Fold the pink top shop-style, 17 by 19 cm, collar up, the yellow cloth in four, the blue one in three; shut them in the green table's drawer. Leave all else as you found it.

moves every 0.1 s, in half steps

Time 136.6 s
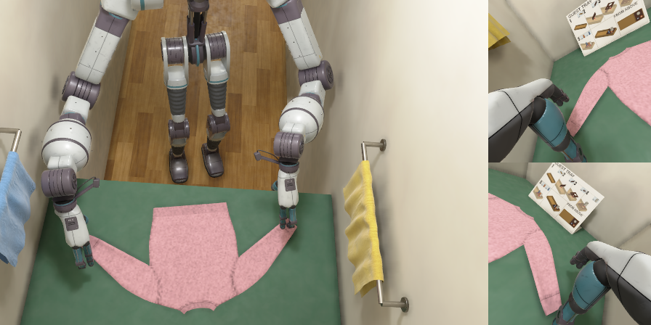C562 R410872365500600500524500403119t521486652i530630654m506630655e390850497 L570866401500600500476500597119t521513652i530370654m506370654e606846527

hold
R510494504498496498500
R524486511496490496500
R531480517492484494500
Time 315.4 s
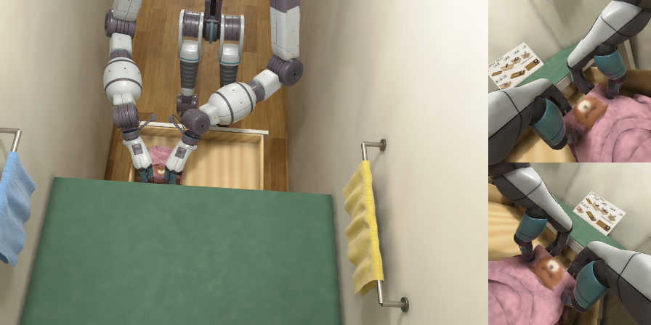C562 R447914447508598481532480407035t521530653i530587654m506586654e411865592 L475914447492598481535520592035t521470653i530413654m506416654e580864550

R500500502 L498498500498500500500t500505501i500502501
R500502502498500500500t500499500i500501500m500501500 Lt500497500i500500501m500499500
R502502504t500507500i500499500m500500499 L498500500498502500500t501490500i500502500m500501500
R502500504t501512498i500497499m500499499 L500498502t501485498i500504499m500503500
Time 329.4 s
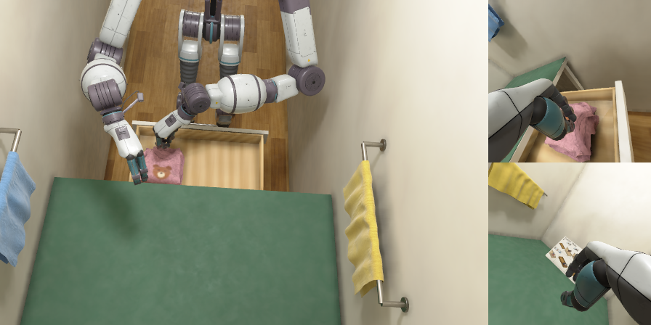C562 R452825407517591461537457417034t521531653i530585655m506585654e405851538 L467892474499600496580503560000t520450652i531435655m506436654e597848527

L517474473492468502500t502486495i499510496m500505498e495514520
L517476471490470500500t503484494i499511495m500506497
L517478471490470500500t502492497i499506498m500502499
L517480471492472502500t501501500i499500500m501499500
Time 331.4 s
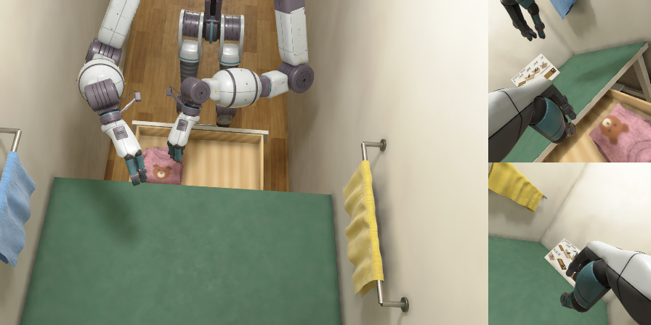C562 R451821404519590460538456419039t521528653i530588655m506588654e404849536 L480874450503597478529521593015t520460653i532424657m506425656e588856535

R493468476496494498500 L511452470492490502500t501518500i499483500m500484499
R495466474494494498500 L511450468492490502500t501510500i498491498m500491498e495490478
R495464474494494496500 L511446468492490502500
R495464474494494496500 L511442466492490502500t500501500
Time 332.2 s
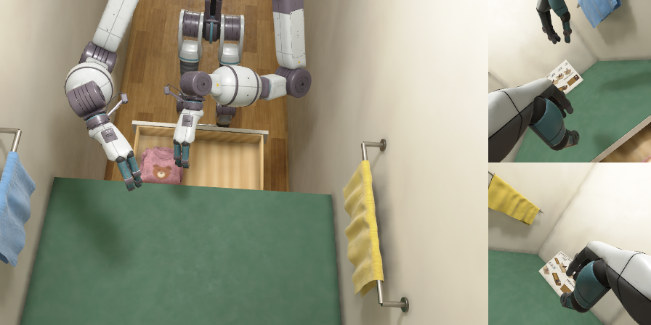C562 R450804392527585455543447427040t521528653i530588655m506588655e402840523 L486848435504593464512535593041t521473653i530412655m506412654e584852525

R503454464492492496500 L518422461488484504500t500499500
R505452464492492496500 L518418459488484502500
R507454464492492496500e516474461 L518418459488484502500
R510452462494494496500 L518414459486484501500
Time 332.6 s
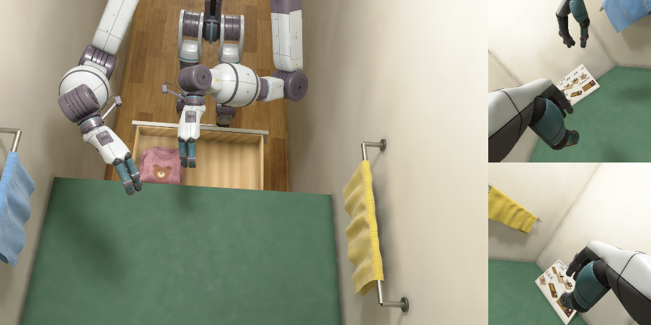C562 R451795385532582452546443432040t521528653i530588655m506588655e404834515 L490833426506590458502542591040t521472653i530412655m506412654e579848518

R514452461494496496500 L518414461486484499500e480470453
R518452463494498496500 L520412461488484498500e482464449
R522454463494496496500 L522412459488484498500e480464451
R526452463494496496500 L520410461486484499500e478464455
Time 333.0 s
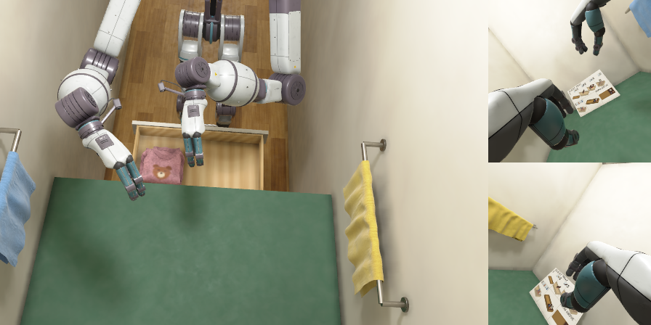C562 R456783375537579450546438436040t521528653i530588655m506588655e408827505 L495811416513585449490552585040t521472653i530412655m506412654e575840507

R527458465494498498500 L519414465486486499500e480464457
R529456467494498498500 L521416465488486498500e482460457
R533456469494496496500 L519418467488486500500e482458457
R533460471 L517422469488486500500e484458461
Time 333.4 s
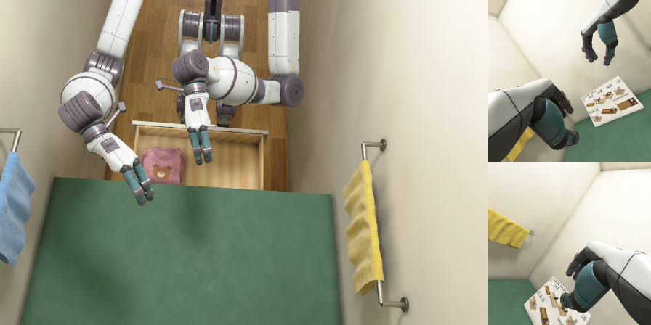C562 R462775369539576448546435439040t521528653i530588655m506588655e414821497 L499794409518581444482558579040t521472653i530412655m506412654e571832498

R533468471496498498500 L519428471488486500500e485462465
R533464473494498496500 L519426473488486500500e487460465
R533468475496498496500 L517432477490488500500
R533470477496496498500 L515436479492490498500
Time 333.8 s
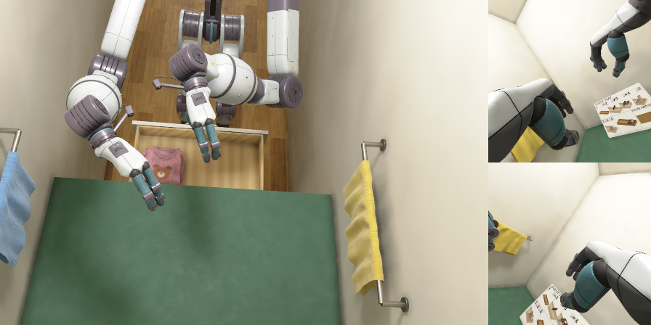C562 R470767362542574447546432442040t521528653i530588655m506588655e419815491 L504777403525576440474565572040t521472653i530412655m506412654e568824491

R533470479496498498500 L515440479492490498500
R531476479496498498500 L515444481492490500500
R531478481496498498500 L515446483492490500500e495466476
R531476481496498498500 L515446483492490500500e497462476
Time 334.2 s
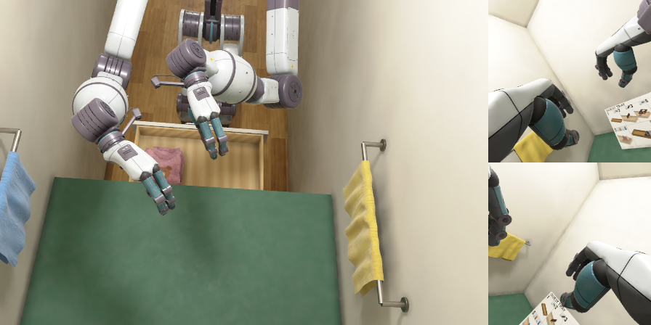C562 R477761358545572446546430445040t521528653i530588655m506588655e424811487 L507764398530572438470569566040t521472653i530412655m506412654e565816485

R529478483496498498500e509480486 L513452484492492500500
R518486491e498486494 L506472490
Re496496500
hold
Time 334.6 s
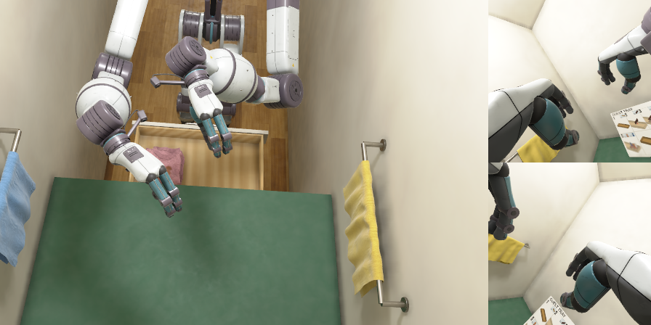C562 R480759356545571446546429446040t521528653i530588655m506588655e425807485 L509759396532571437468571563040t521472653i530412655m506412654e565812483

L500498502
hold
hold
R502500498 L500502498
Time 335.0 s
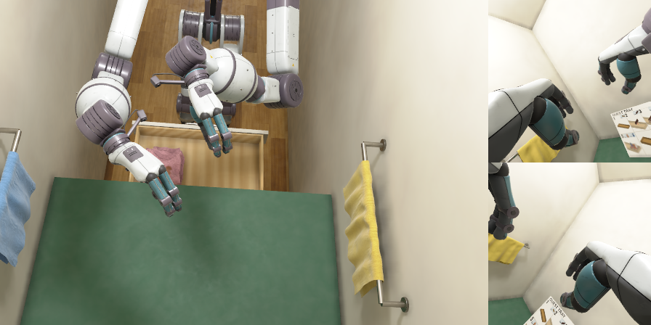C562 R480759356545571446546429446040t521528653i530588655m506588655e425807485 L509759397532571437468571563040t521472653i530412655m506412654e565812483

L500502496
L500502496
hold
R500500500
hold
B501500502
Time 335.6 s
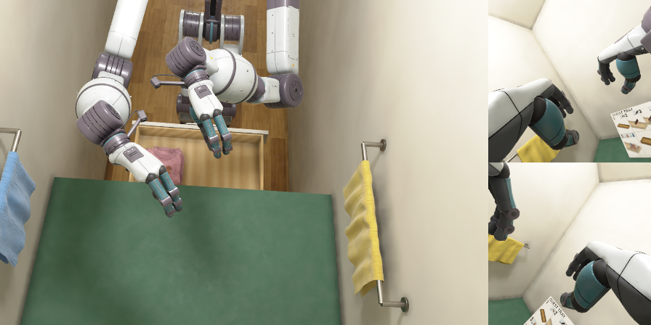C562 R480759356545571446546429446040t521528653i530588655m506588655e425807485 L509759396532571437468571563040t521472653i530412655m506412654e565812483

B504498510
B509494524
B515491540
B521488553
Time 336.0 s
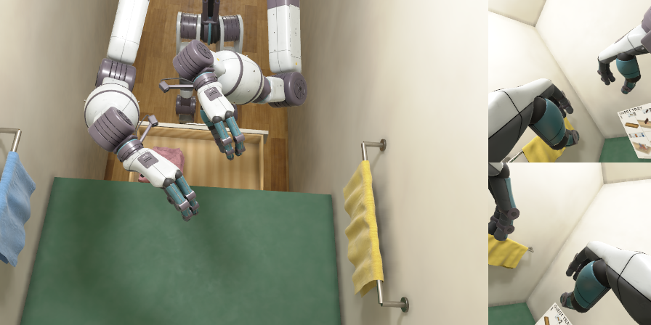C562 R494758352549570449549429450040t521528653i530588655m506588654e430807476 L519759394536570439464571560040t521472653i530412655m506412654e570812483

B525487563
B527486569
B528485571
B527485569
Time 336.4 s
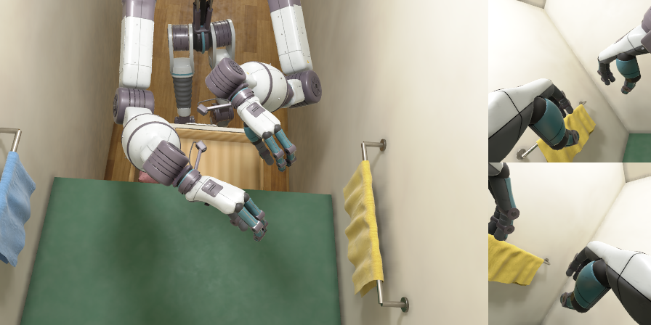C562 R530759342557571458557429459040t521528653i530588655m506588655e448807452 L548760388546571446454571554040t521472653i530412655m506412654e583812487

R500498502 B525487564
B521489555
B517491544
B511493530
